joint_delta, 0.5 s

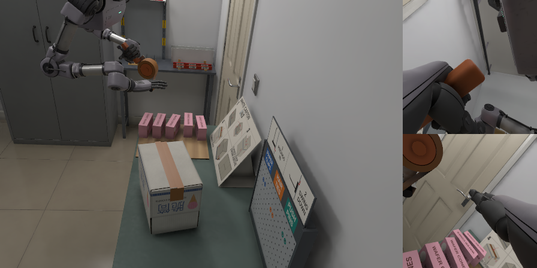R joints -34 7 134 54 -53 -55, 307 -138 1068, 32 34 -88, 61 64 47, 29, tips 55 104 74, 30 143 97, 5 153 102, -20 145 98, -44 122 86. L joints -52 12 129 132 -69 -66, 112 26 1220, -8 -100 0, -70 5 -71, 6, tips 15 -10 124, 20 -34 77, 5 -29 77, -10 -24 73, -24 -26 76. Torso joints 694. Base. Camera 776 -1561 1803, -11 84 -53, 98 18 8

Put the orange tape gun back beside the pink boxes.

R500502499503502500499t500500500i500500500m500500501r500499501l500500500 L502500502498498497500t500500500i500500497m500499493r500498495l500500497 B440515602
